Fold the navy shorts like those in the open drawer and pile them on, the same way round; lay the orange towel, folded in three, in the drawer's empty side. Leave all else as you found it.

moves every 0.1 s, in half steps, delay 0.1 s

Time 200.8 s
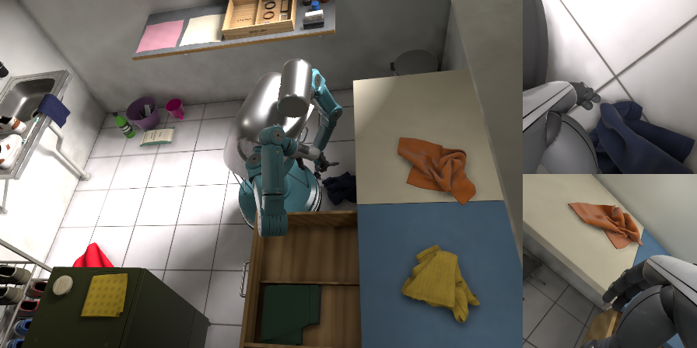C553 R478796465500600499599500486051t515514625i521579625m504580625e442789410 L488995598569573502573431502096t515533610i521374611m504373611e500878608

L540496497501494494500t501502498i500498498m500498498
L539496499501494494500m500499499
L539498499500496491500t500502498i500498498m500498498
L539498499500496491500
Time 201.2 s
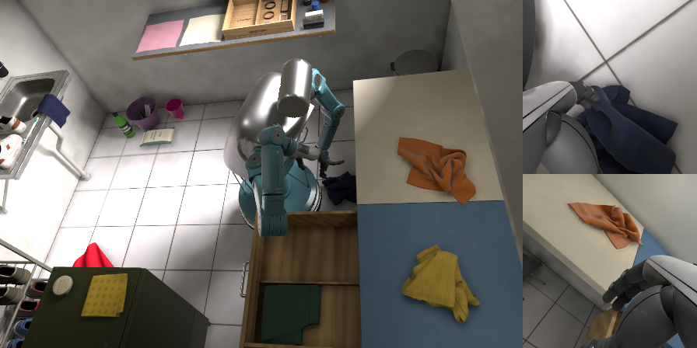C553 R478796465500600499599500486051t515514625i521579625m504580625e442789410 L496994598572569505569427504096t515535608i522372609m504371610e503877608

L538498498501494494500t500502498i500498498m500498498
L535496498500496496500t500501499m500499499
L528498499500496496500
L516498500
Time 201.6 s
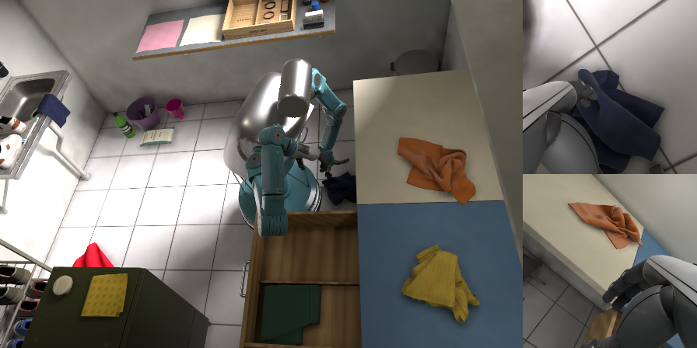C553 R478796465500600499599500486051t515514625i521579625m504580625e442789410 L504993598575566507565425506096t515536606i522370607m504370608e505877608

hold
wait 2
Lt504498502i500499500
Lt528478511i503494497m500495500
Lt555442509i508489492m500485498
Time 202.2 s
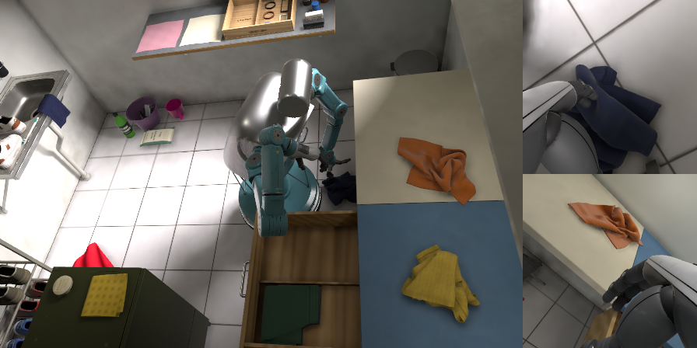C553 R478796465500600499599500486051t515514625i521579625m504580625e442789410 L504993598575565508565424506096t518535607i522369607m504370608e505876608

Lt557408491i511488490m501478493
Lt532402471i510490489m501481491
Lt504429470m501491494
Lt489463484m501496496
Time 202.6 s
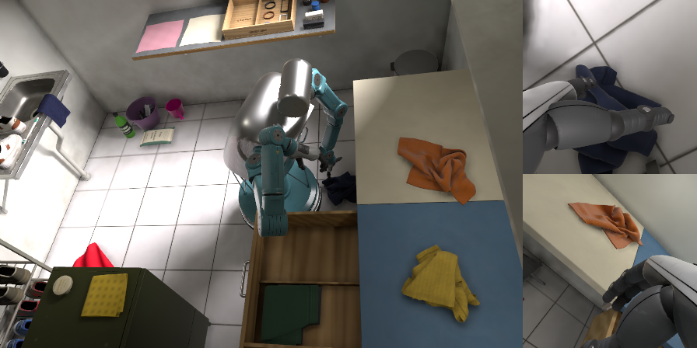C553 R478796465500600499599500486051t515514625i521579625m504580625e442789410 L504993598575565508565424506085t582452604i532357596m505347601e505876608

Lt491484493i500499499
Lt495493497
Lt497497499
L500504500496504498500
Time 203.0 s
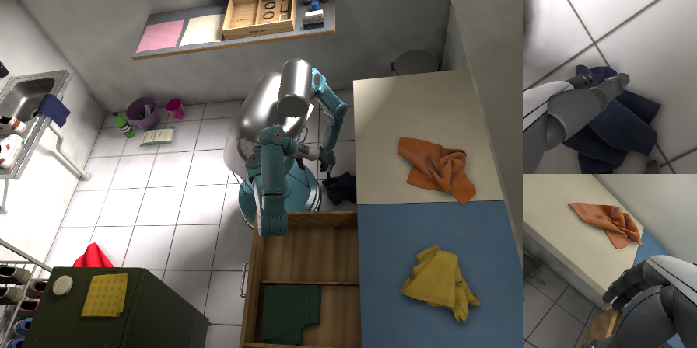C553 R478796465500600499599500486051t515514625i521579625m504580625e442789410 L504993598575565508565424506050t571414587i534354593m506343598e505876608

L498508499491510495500
L498510499489514494500t499500500
L499510497490514493500
L499512497491510495500
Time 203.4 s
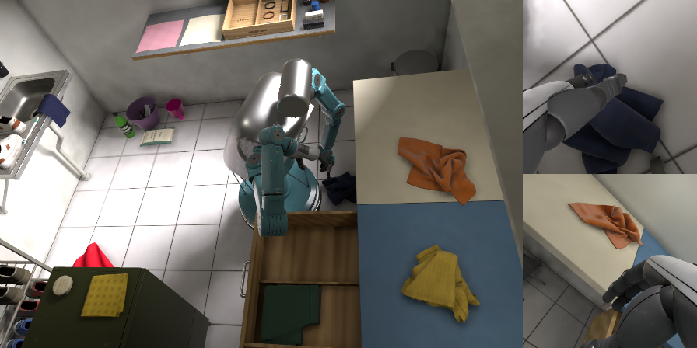C553 R478796465500600499599500486051t515514625i521579625m504580625e442789410 L504995597578563499563423506049t569412587i534354593m506343598e501878608

L499512497495508497500
L500510500
L500510500498502499500
L500510500
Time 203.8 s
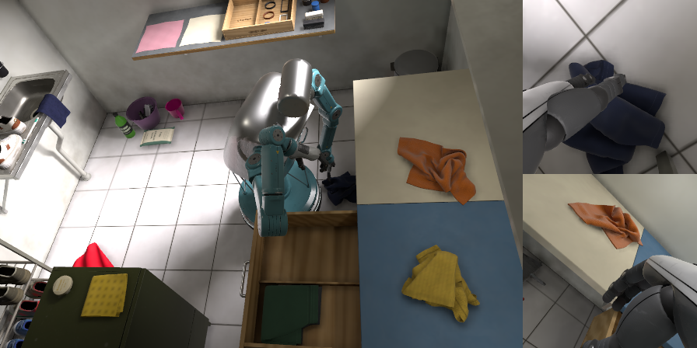C553 R478796465500600499599500486051t515514625i521579625m504580625e442789410 L504997596579561493562421506049t569412587i534354593m506343598e498879607

L502510501
L503512499
L502512501
L500510500
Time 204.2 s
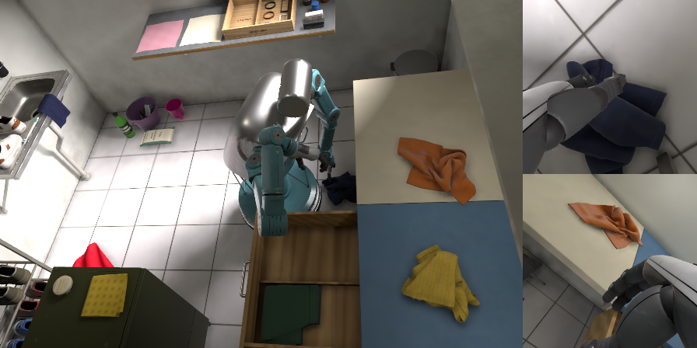C553 R478796465500600499599500486051t515514625i521579625m504580625e442789410 L505999596579561492561421506049t569412587i534354593m506343598e494880604

L500510500
L500510500
L500510500
L500510500
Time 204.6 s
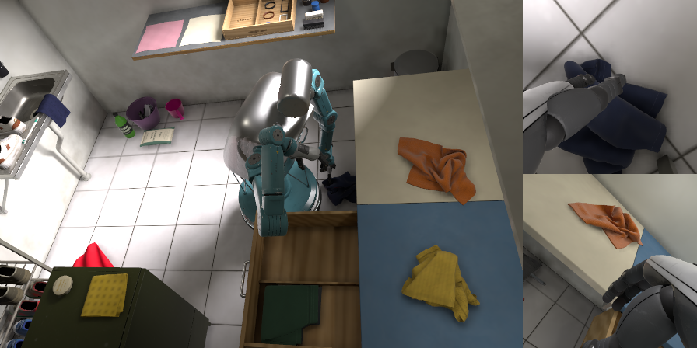C553 R478796465500600499599500486051t515514625i521579625m504580625e442789410 L505999596579561492561421506049t569412587i534354593m506343598e491881602

L500508500
L500508500
L500508500
Le475504479
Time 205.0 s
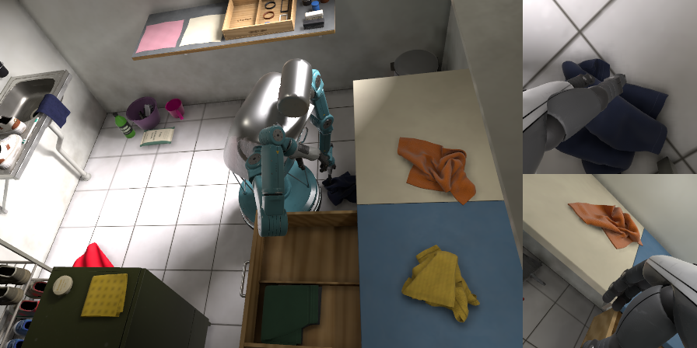C553 R478796465500600499599500486051t515514625i521579625m504580625e443789410 L505999596579561492562421506049t569412587i534354593m506343598e484883597

hold
hold
hold
hold
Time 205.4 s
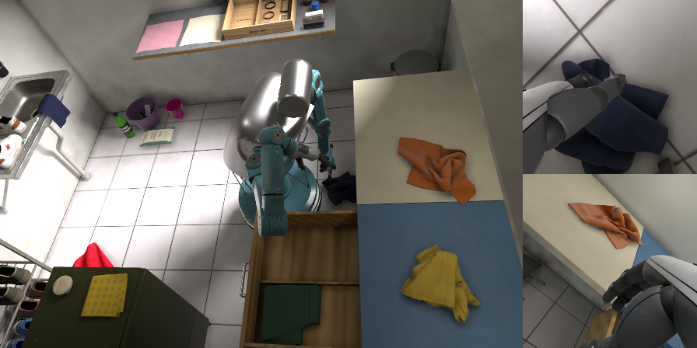C553 R478796465500600499599500486051t515514625i521579625m504580625e443789410 L505999596579561492562421506049t569412587i534354593m506343598e482883595

L506500497
L512498495501498498500
L516498495
L515498494501498498500
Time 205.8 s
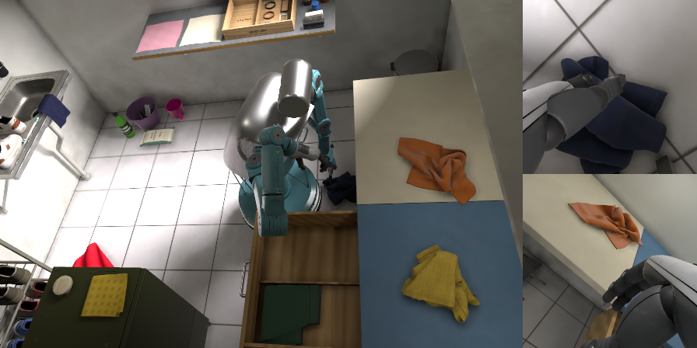C553 R478796465500600499599500486051t515514625i521579625m504580625e443789410 L507999596579561493561421506049t569412587i534354593m506343598e483883594

L515498494
L513498493501500498500
L514498496
L514498496501500498500
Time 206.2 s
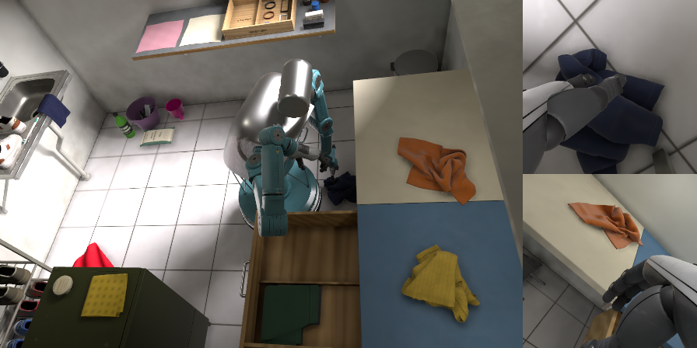C553 R478796465500600499599500486051t515514625i521579625m504580625e443789410 L510999595580560494560420506049t569412587i534354593m506343598e486883595

L515498494502498496500
L513498493
L512498495499500497500
L515498494499500497500
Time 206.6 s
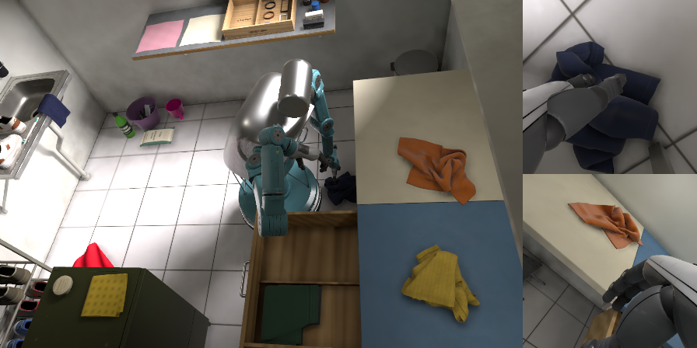C553 R478796465500600499599500486051t515514625i521579625m504580625e443789410 L512999593581558495558419506049t569412587i534354593m506343598e487883594

L513498493
L512498495501498498500
L508498498501500498500
hold
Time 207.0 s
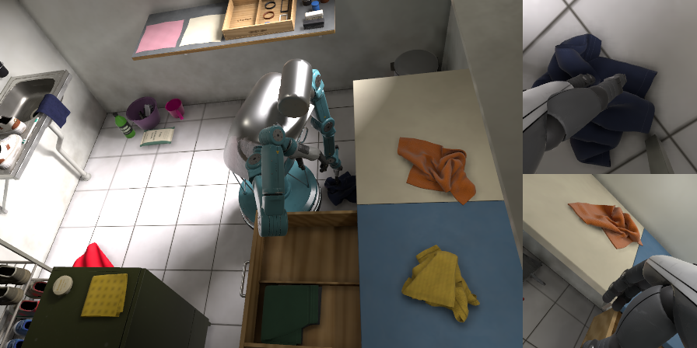C553 R478796465500600499599500486051t515514625i521579625m504580625e443789410 L515999592582557495557418506049t569412587i534354593m506343598e488883593

hold
hold
hold
L505498496501502498500
L507498492501506498500
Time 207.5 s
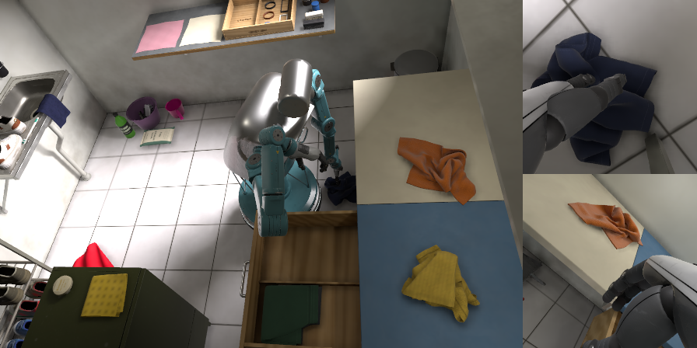C553 R478796465500600499599500486051t515514625i521579625m504580625e443789410 L515999592582557495557418505049t569412587i534354593m506343598e488883593

L510498490501508498500
L510498490501506498500
L510498490501506498500
L509498491501506498500
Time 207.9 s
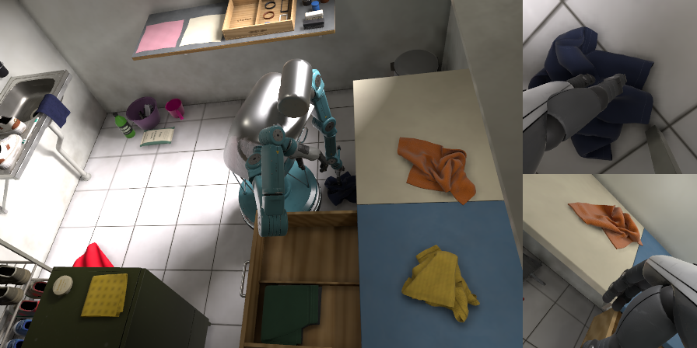C553 R478796465500600499599500486051t515514625i521579625m504580625e443789410 L517999590583556491556417502049t569412587i534354593m506343597e489883593

L509498491500508500500
L509498491500508500500
L510500490501506498500
L508500489501506498500
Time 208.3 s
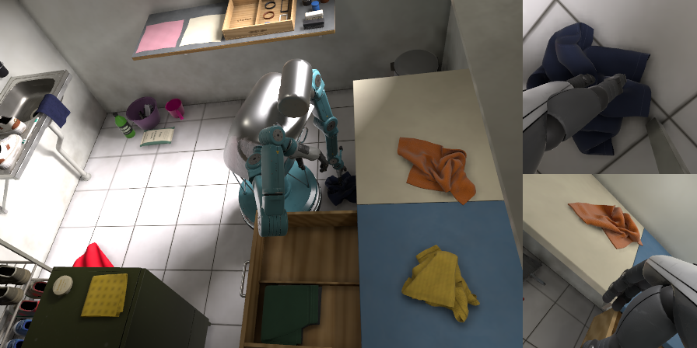C553 R478796465500600499599500486051t515514625i521579625m504580625e443789410 L519999588582556488556417499049t569412587i534354593m506343597e491882593

L506500494
hold
hold
hold
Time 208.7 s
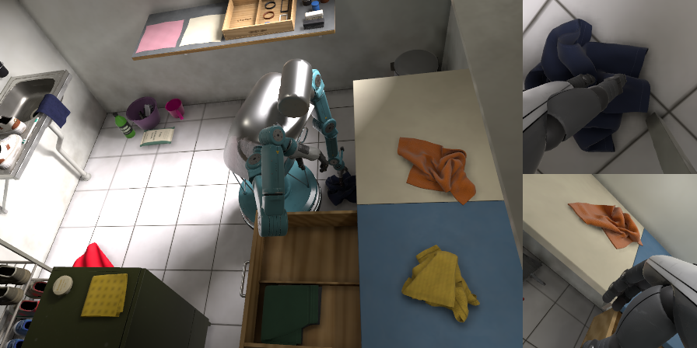C553 R478796465500600499599500486051t515514625i521579625m504580625e443789410 L520999587582555486555417497049t569412587i534354593m506343597e489883591

hold
L500500500500502500500
L498500495502510501500
L498500487502520501500
L498500483502526501500
L498500483502526501500
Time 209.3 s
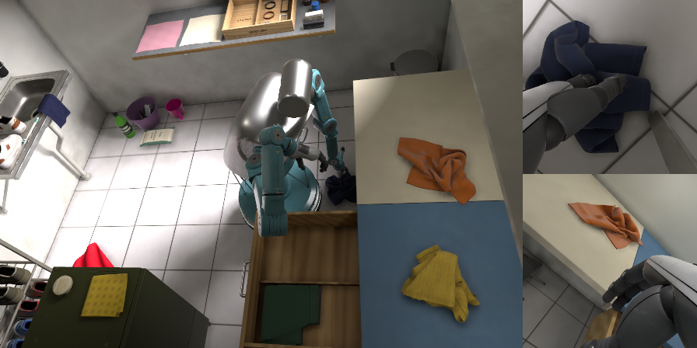C553 R478796465500600499599500486051t515514625i521579625m504580625e443789410 L520999585581556480555417492049t569412587i534354593m506343597e490883591

L497500485504526502500
L496500486504524502500
L496500491502516501500
hold
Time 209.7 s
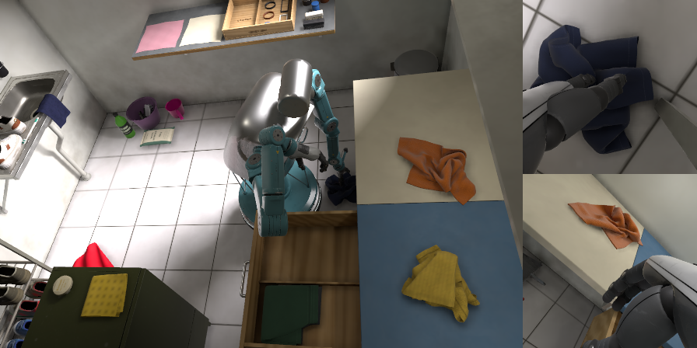C553 R478796465500600499599500486051t515514625i521579625m504580625e443789410 L519999581574557466554418479049t569412587i534354593m506343597e492882592

hold
hold
Lt502503501i499501501
Lt511526513i496504505m499503503
Lt503563528i491510510m499511508
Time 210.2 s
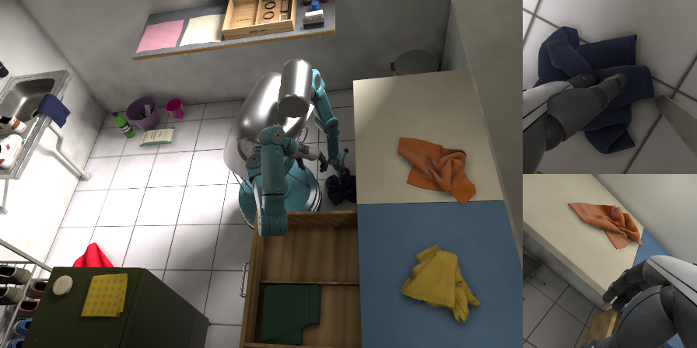C553 R478796465500600499599500486051t515514625i521579625m504580625e443789410 L518999581574557465553418479049t569413587i534354593m506343597e492882592

Lt473594529i489514512m499520510
Lt440596510i491512509m499520507
Lt444564497m499512502
Lt465535486m499507500
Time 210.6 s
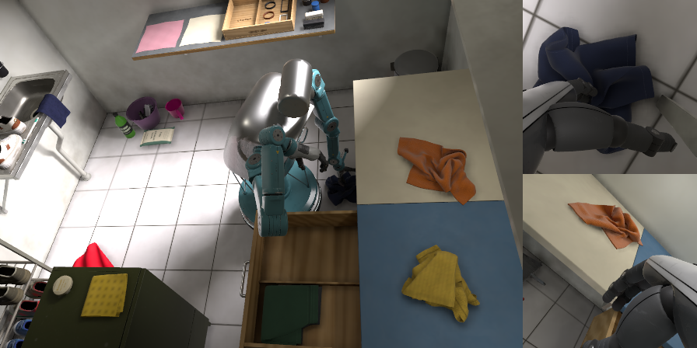C553 R478796465500600499599500486051t515514625i521579625m504580625e443789410 L519999581574557465553418479096t551501621i523368605m505363608e492882592

Lt489513490
Lt496506494m500502500
Lt498502496
hold
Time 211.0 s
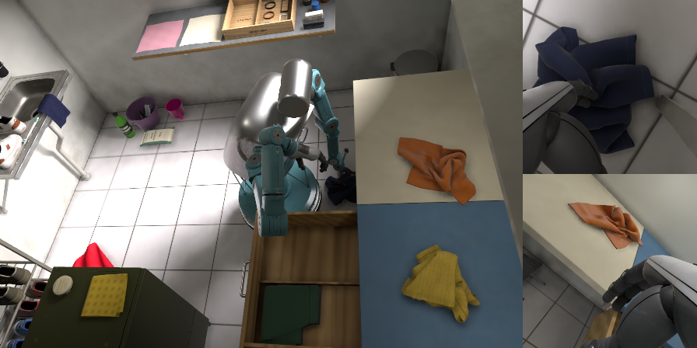C553 R478796465500600499599500486051t515514625i521579625m504580625e443789410 L519999581574557465553418479096t516536607i521370607m504370608e492882592

hold
hold
L499498502
L499496502e512496520
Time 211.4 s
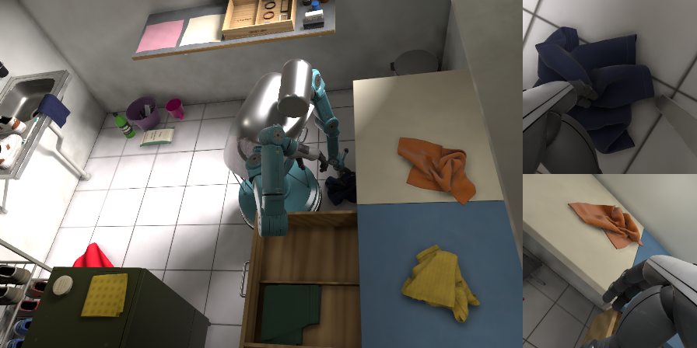C553 R478796465500600499599500486051t515514625i521579625m504580625e443789410 L518999581574557465553418479096t515536606i521370607m504370608e493882593

L499490502e521494532
L496486503
L496482503
L494480503
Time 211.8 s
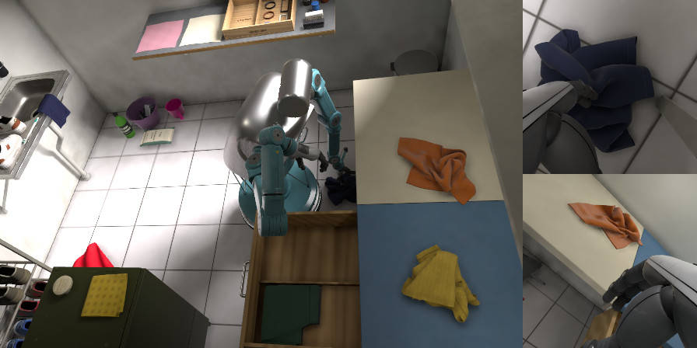C553 R478796465500600499599500486051t515514625i521579625m504580625e442789410 L518999581574557465553418479096t515536606i521370607m504370608e499880600

L495482504
L496484503
L496488503
L497492501
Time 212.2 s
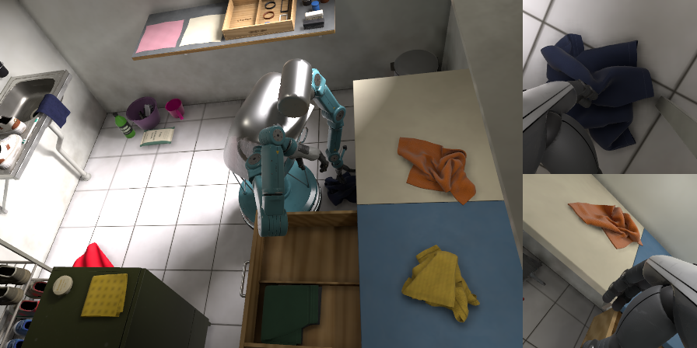C553 R478796465500600499599500486051t515514625i521579625m504580625e442789410 L517995582574557465553418479096t515536606i521370607m504370608e503878604

L500496500
hold
hold
hold
L485492503500496504500
